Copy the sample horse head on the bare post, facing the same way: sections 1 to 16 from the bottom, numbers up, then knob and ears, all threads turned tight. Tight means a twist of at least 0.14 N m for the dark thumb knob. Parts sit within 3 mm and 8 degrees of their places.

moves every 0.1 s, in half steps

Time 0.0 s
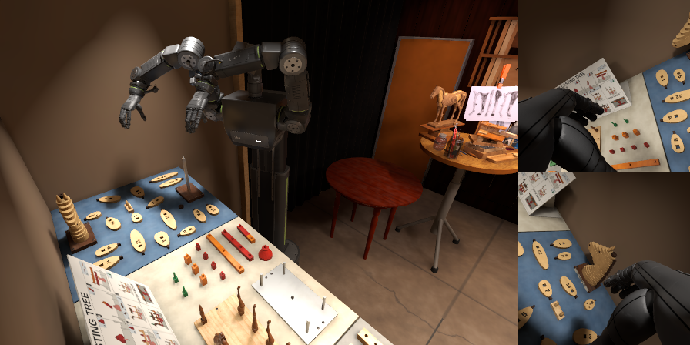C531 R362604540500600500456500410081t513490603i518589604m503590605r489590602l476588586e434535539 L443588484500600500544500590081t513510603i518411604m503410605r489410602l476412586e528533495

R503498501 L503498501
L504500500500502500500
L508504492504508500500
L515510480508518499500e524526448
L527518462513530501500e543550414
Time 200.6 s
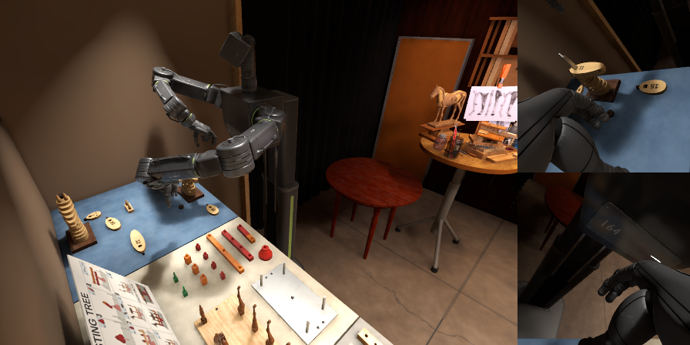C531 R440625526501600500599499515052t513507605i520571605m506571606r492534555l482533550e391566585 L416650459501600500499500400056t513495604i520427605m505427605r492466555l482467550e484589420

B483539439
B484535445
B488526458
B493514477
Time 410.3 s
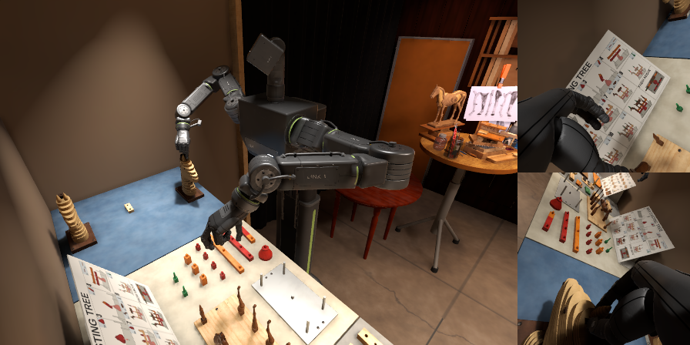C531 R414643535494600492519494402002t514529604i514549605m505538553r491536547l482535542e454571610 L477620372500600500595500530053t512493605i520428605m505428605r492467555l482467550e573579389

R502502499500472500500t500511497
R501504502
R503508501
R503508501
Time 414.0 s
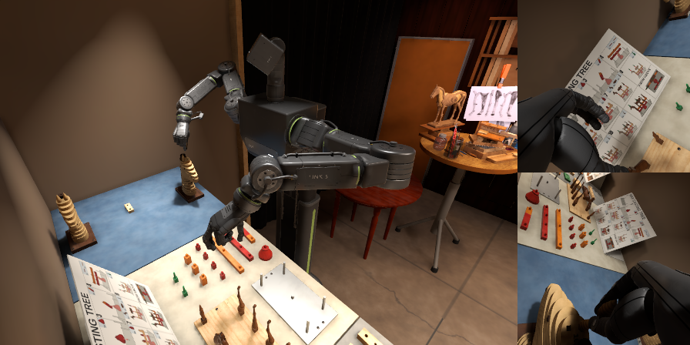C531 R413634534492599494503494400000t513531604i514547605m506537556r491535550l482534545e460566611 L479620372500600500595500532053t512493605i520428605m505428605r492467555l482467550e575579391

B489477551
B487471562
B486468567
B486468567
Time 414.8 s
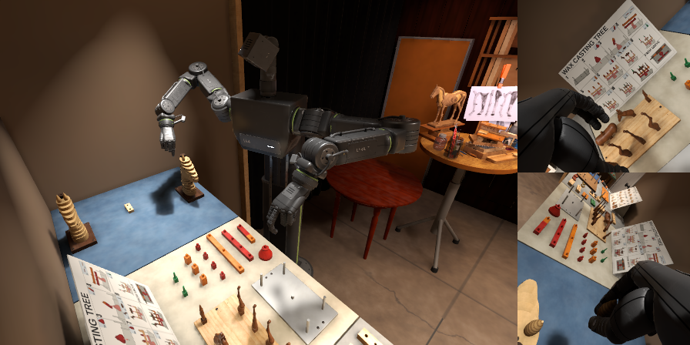C531 R402634521495599491533494406000t513531604i514547605m506537556r491535550l482534545e424566608 L514620387500600499581500559053t512493605i520428605m505428605r492467555l482467550e601579433

hold
hold
hold
hold
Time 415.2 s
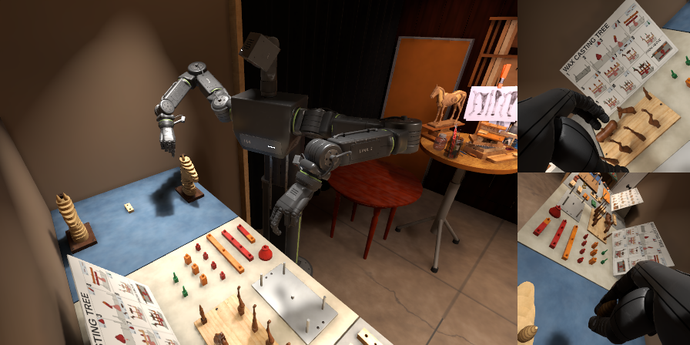C531 R403634520495599492533494406000t513531604i514547605m506537556r491535550l482534545e424566607 L516620386500600500581500559053t512493605i520428605m505428605r492467555l482467550e601579434

hold
hold
hold
hold
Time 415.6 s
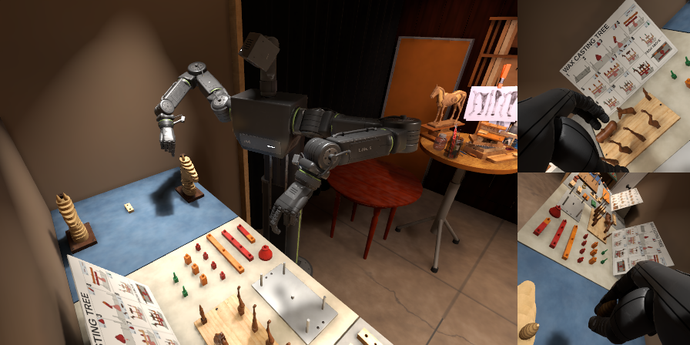C531 R403634520495599491533494406000t513531604i514547605m506537556r491535550l482534545e424566607 L515620387500600500581500559053t512493605i520428605m505428605r492467555l482467550e601579434

R488498498508502499500
R469500498514504496500
R431512497518510486500t501504499
R397530494514516477500
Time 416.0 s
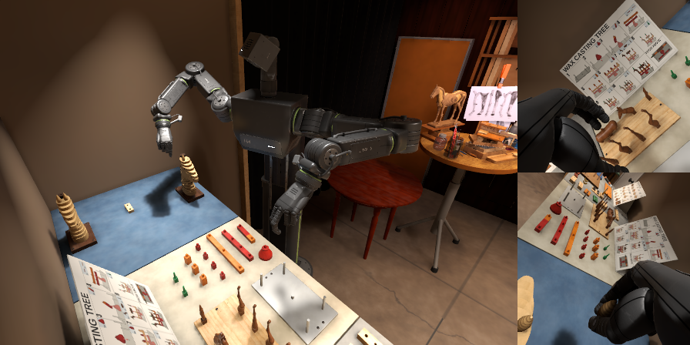C531 R398634520497600497531499405000t513531604i514547605m506537556r491535550l482534545e420566605 L516620387500600500581500559053t512493605i520428605m505428605r492467555l482467550e601579434

R376560495511520471500i501496499
R371588495509520470500t501505498i501495498
R390616497506518473500t501506498i501494498m500501499r500500499l500500499
R414634498504514479500t501508498i501493498m500501498r500501498
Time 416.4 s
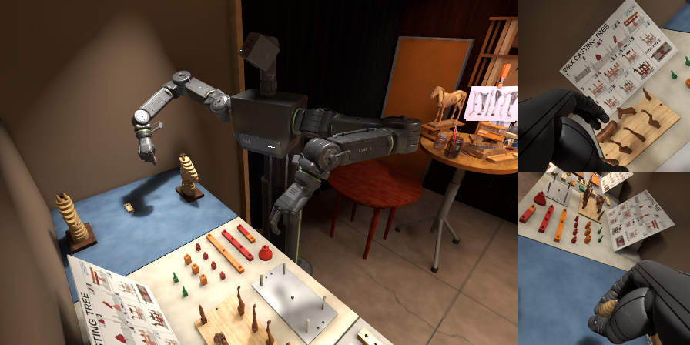C531 R379646519514599502521499402000t513531604i514546604m506537555r491535550l482534545e405576596 L515620387500600500581500559053t512493605i520428605m505428605r492467555l482467550e601579434

R448650501503510488500t501509497i501492497l500500498
R476660500t501510497i501491496m500500498r500501498l500501499
R494664502l500501499
R501660502t500507497m500500499
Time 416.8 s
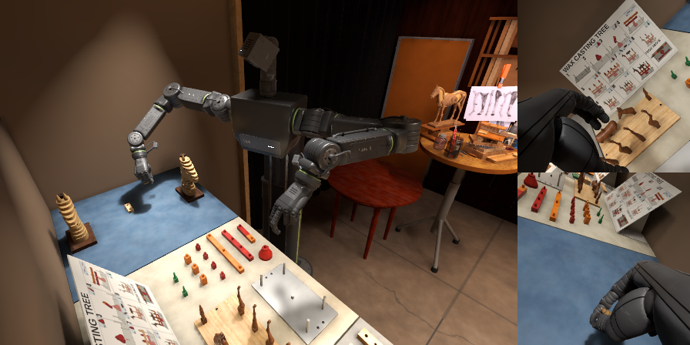C531 R372671518521598503517499401000t514536603i514542603m506538553r492536548l482535543e396588586 L515620387500600500581500559053t512493605i520428605m505428605r492467555l482467550e601579434

R502640504
R502610504t499496501i499506502m500499510r500497508l501498507
R503568503t500501500i500502501m500499509r500498507l501498506
Rt500506499i500496499m500500504r500499504l500499503
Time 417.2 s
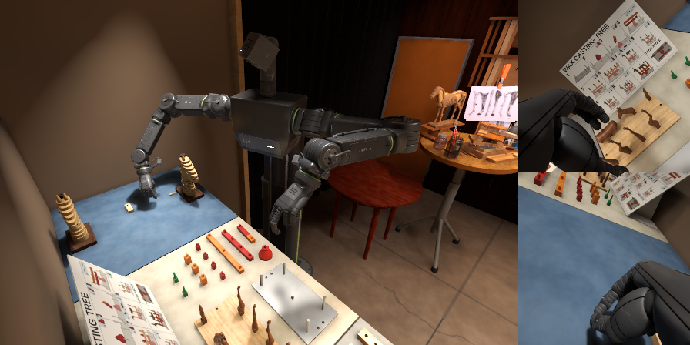C531 R372691518521598503517499401000t513534603i514546604m506536560r492534553l482533548e392598579 L515620387500600500581500559053t512493605i520428605m505428605r492467555l482467550e601579434

Rt501509497i502492497m500500497r500500498l500500498
R503502501i501492497m500500497
Rt499496501i499503501m499500503r500500503l500499503
Rt500500501i499500500m500500503r500500503l500500503
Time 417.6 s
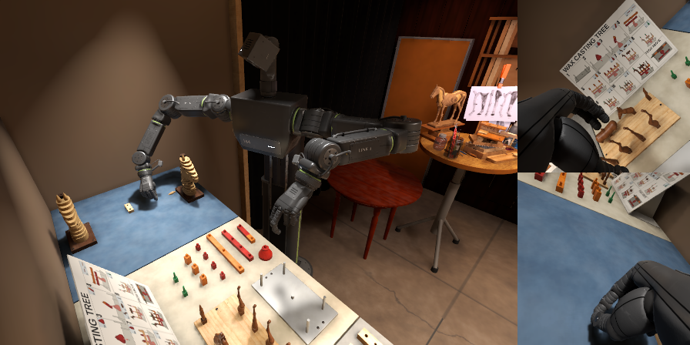C531 R372692518520598503517500401000t513535603i514545604m505536559r492534552l482533547e392598578 L515620387500600500581500559053t512493605i520428605m505428605r492467555l482467550e601579434

Rt500501500m500500501r500500501l500500501
Rt501505498i501495498m500500498r500500498
Rt500497501i500501501m500500502r500500501l500500501
Rm500500502
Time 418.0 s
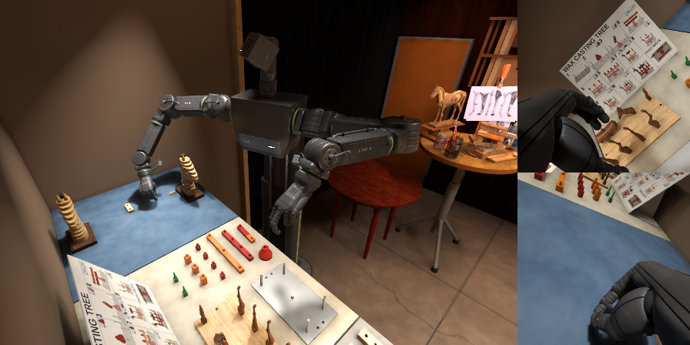C531 R372693518520598503517500401000t513535603i514545604m505536560r492534553l482533548e392598578 L515620387500600500581500559053t512493605i520428605m505428605r492467555l482467550e601579434

hold
Rt500499500m500500501
R503494501
R502468499
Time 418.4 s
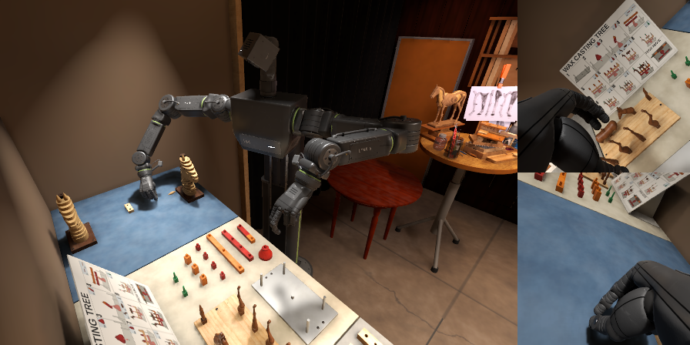C531 R372692518520598503517500401000t513532604i514547605m505536562r492534555l482533550e392598578 L515620387500600500581500559053t512493605i520428605m505428605r492467555l482467550e601579434

R505434491501502502500
R512402462500506504500
R520382430499512507500
R528370403498516510500
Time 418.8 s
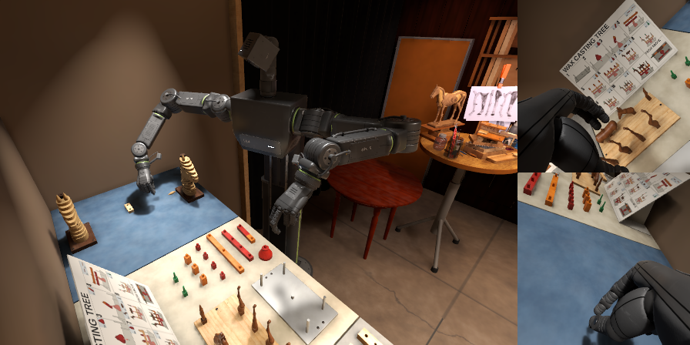C531 R374677511517598503513500401000t513532604i514547605m505536562r492534555l482533550e394592583 L515620387500600500581500559053t512493605i520428605m505428605r492467555l482467550e601579434

R532360388498518512500
R534356381498518512500
R535354378498520512500
R535354378498520512500
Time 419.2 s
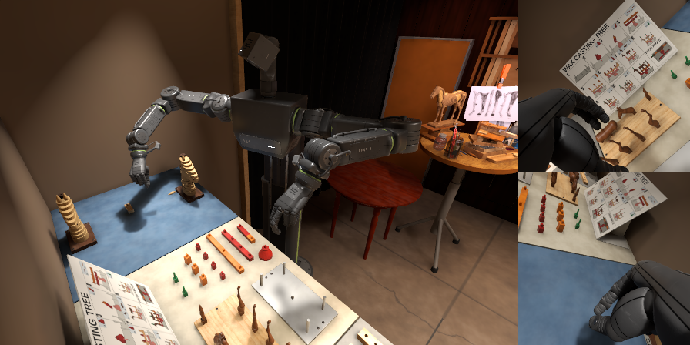C531 R379654492511599501503501400000t513532604i514547605m505536562r492534555l482533550e394589583 L515620387500600500581500559053t512493605i520428605m505428605r492467555l482467550e601579434

R535356380499522513500
R534356381499522513500
R533358384499520513500
R527374397498518512500
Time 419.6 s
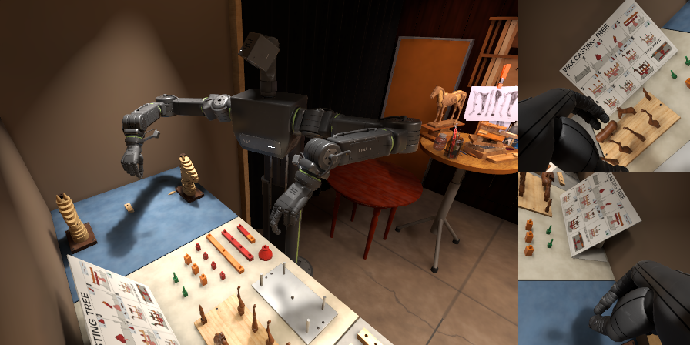C531 R384631473503600500492501400000t513532604i514547605m505536562r492534555l482533550e389595572 L515620387500600500581500559053t512493605i520428605m505428605r492467555l482467550e601579434

R523398418499514509500e472518401
R517436449499510507500
R509466476
hold
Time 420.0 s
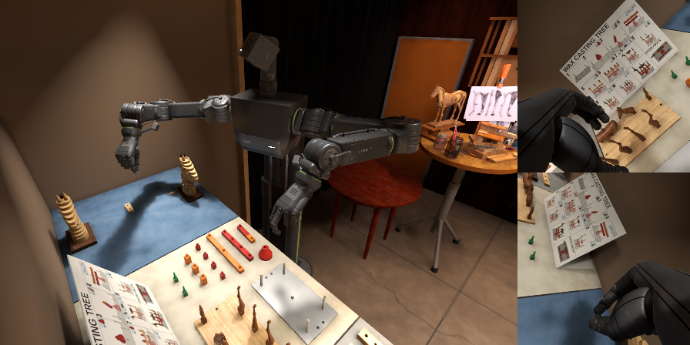C531 R387621464500600500486500401000t513532604i514547605m505536562r492534555l482533550e386597559 L516620386500600500581500559053t512493605i520428605m505428605r492467555l482467550e601579434

hold
hold
hold
B500501496
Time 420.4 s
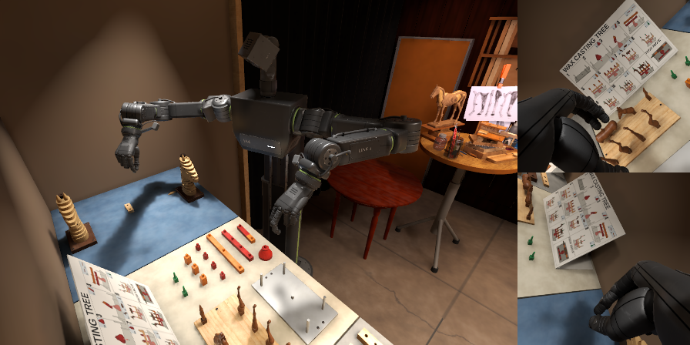C531 R386621464500600500486500401000t513532604i514547605m505536562r492534555l482533550e386597559 L515620387500600500581500559053t512493605i520428605m505428605r492467555l482467550e601579434

R503500501 B499503485
B498506469
B497509454
B497511441
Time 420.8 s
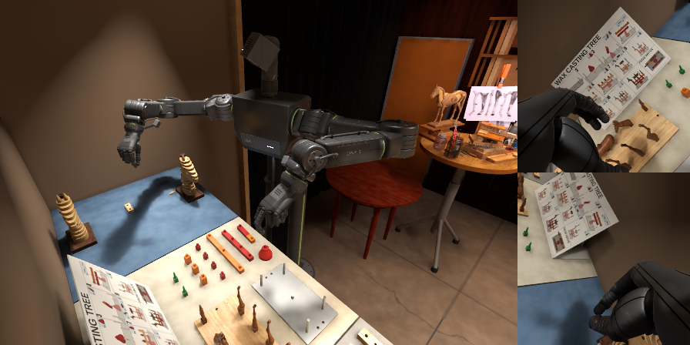C531 R383621476500600500476500403000t513532604i514547605m505536562r492534555l482533550e390597568 L504620387500600500586500551053t512493605i520428605m505428605r492467555l482467550e596579427

B496512432
B496513427
B496514427
B496514430
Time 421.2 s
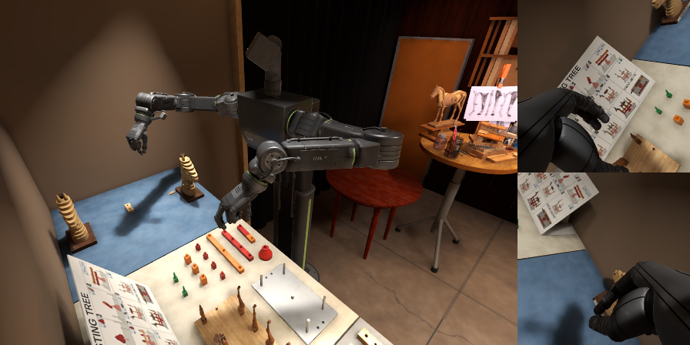C531 R380621503500600500457500410000t513532604i514547605m505536562r492534555l482533550e405597591 L479620391500600500595500532053t512493605i520428605m505428605r492467555l482467550e578579411

B497512438
B497509451
B498506466
B499503482
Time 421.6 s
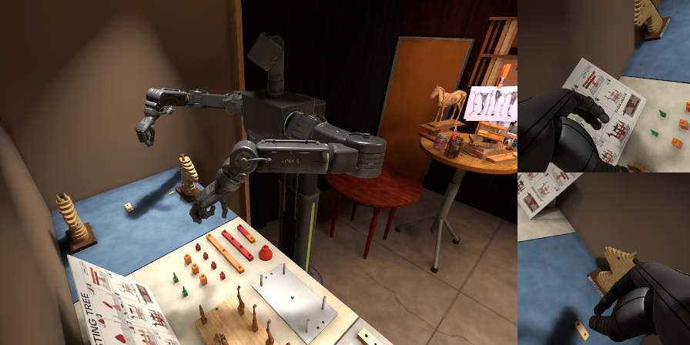C531 R381621519500600500446500416000t513532604i514547605m505536562r492534555l482533550e419597606 L465620395500600500598500520053t512493605i520428605m505428605r492467555l482467550e563579402

B500502489
B499503483
B497505467
B496507451
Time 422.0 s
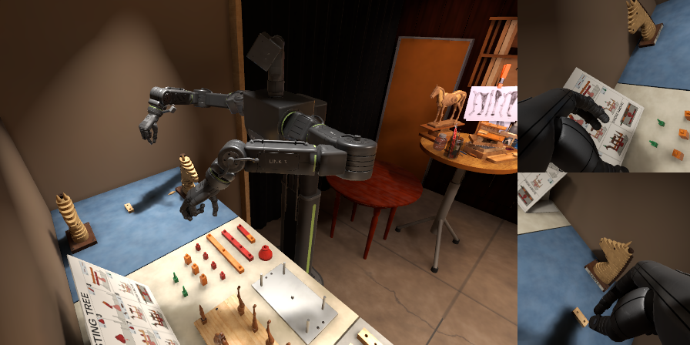C531 R381621528500600500440500420000t513532604i514547605m505536562r492534555l482533550e425597611 L457620399500600500599500513053t512493605i520428605m505428605r492467555l482467550e557579400

B495510439
B495511431
B495512426
B495512426
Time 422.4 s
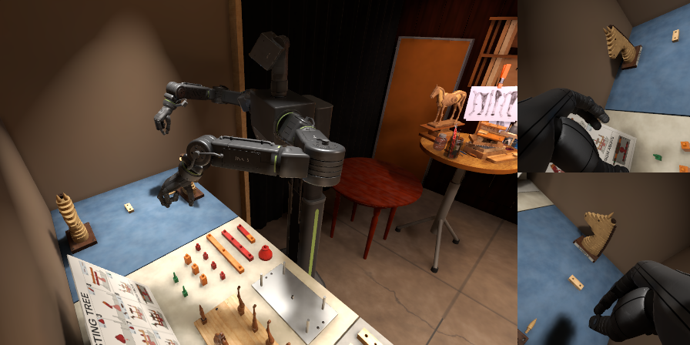C531 R389621555500600500425500433000t513532604i514547605m505536562r492534555l482533550e446597626 L437620413500600500600500493053t512493605i520428605m505428605r492467555l482467550e536579393

B495511431
B495509439
B496508451
B497506466
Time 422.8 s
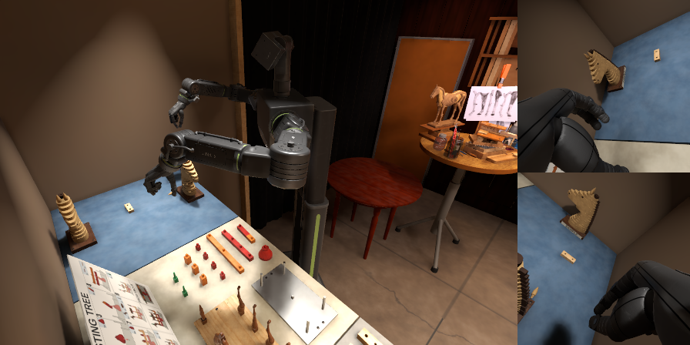C531 R399621575500600500416500446000t513532604i514547605m505536562r492534555l482533550e469597636 L423620427500600500597500477053t512493605i520428605m505428605r492467555l482467550e516579391

B499503482
B500501489
B499502483
B497505467
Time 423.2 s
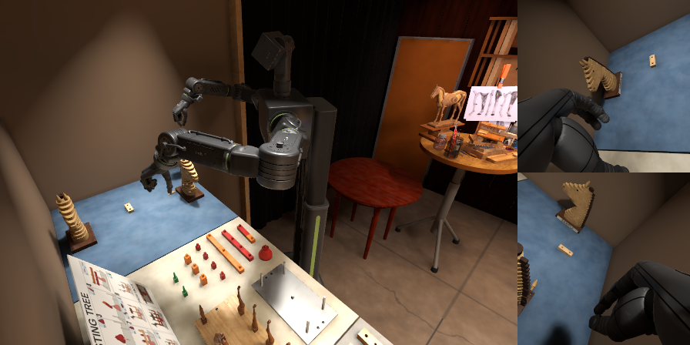C531 R401621580500600500413500451000t513532604i514547605m505536562r492534555l482533550e475597638 L419620431500600500596500472053t512493605i520428605m505428605r492467555l482467550e510579392

B495508451
B494510439
B493511431
B493511426
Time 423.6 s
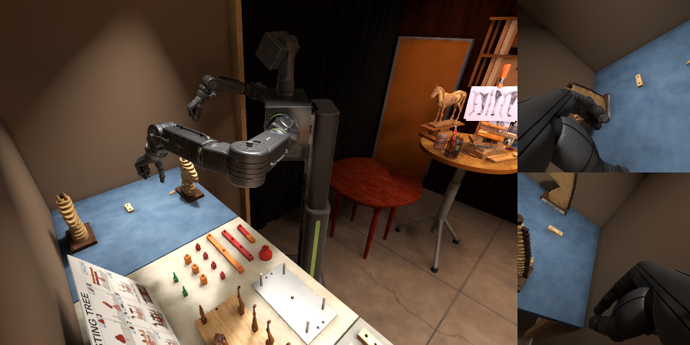C531 R418621599500600500406500467000t513532604i514547605m505536562r492534555l482533550e498597643 L408620449500600500589500455053t512493605i520428605m505428605r492467555l482467550e492579394

B493511426
B493511431
B494509440
B496507452
